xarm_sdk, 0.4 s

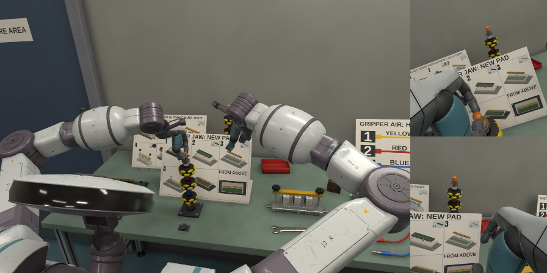R 774 -186 305, 15 33 -93, 92 -40 0, 27, tips 24 25 134, 25 91 135, 9 54 93. L 733 14 269, 6 -21 -98, -99 -12 -4, 4, tips 25 -39 133, 27 -73 136, 9 -56 78. Base. Camera -213 -333 798, 88 24 -41, 23 -97 -6
right.set_servo_cartesian([774.2, -186.1, 304.6, 179.8, -21.4, 66.3])
right.set_gripper_position(194)
right.move_thumb(23.8, 25.1, 133.5)
right.move_index(24.8, 91.1, 135.1)
right.move_middle(8.9, 54.2, 92.7)
left.set_servo_cartesian([733.1, 14.0, 268.6, -177.9, -12.5, -83.8])
left.set_gripper_position(32)
left.move_thumb(24.5, -39.4, 132.9)
left.move_index(27.1, -72.6, 135.9)
left.move_middle(8.8, -56.0, 78.5)
base.move(0.0, 0.0, 0.0)

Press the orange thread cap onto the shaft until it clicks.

right.set_servo_cartesian([774.3, -186.2, 304.4, 179.8, -21.4, 66.3])
right.move_thumb(23.8, 24.9, 133.5)
right.move_index(24.4, 90.9, 135.6)
right.move_middle(8.9, 54.2, 92.8)
left.set_servo_cartesian([732.9, 13.7, 259.6, -177.9, -12.5, -83.8])
left.set_gripper_position(0)
left.move_thumb(26.5, -54.7, 126.7)
left.move_index(30.2, -58.2, 127.6)
left.move_middle(8.8, -56.0, 79.6)
